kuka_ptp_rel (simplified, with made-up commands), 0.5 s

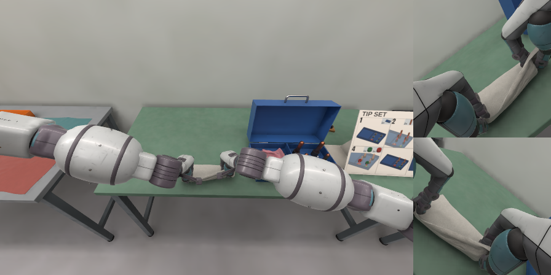R joints 68 48 -71 124 -154 74 -119, 598 -91 32, 0 0 -100, 98 22 0, 0, tips 15 51 151, 31 64 154, 6 71 155. L joints 112 43 -123 127 26 -65 101, 575 83 33, 0 0 -100, -99 14 0, 0, tips 19 -47 153, 30 -63 155, 6 -66 154. Torso joints 480. Base. Head 0 44. Camera 198 0 647, 72 0 -69, 0 -100 0

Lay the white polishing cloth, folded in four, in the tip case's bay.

R: PTP_REL {A1 -0.49, A2 0.36, A3 -0.17, A4 1.16, A5 -0.63, A6 0.50, A7 0.63}
R: GRIP(55.9)
R: SET_thumb({thumb_x -0.5, thumb_y -19.8, thumb_z 1.0})
R: SET_index({index_x -0.9, index_y 18.4, index_z -0.3})
R: SET_middle({middle_x -0.1, middle_y 15.2, middle_z -0.7})
L: PTP_REL {A1 -0.47, A2 0.38, A3 0.07, A4 1.17, A5 -0.70, A6 -0.99, A7 0.38}
L: GRIP(55.1)
L: SET_thumb({thumb_x -0.6, thumb_y 18.9, thumb_z 1.3})
L: SET_index({index_x 0.0, index_y -17.3, index_z -1.1})
L: SET_middle({middle_x 0.1, middle_y -14.7, middle_z -0.2})
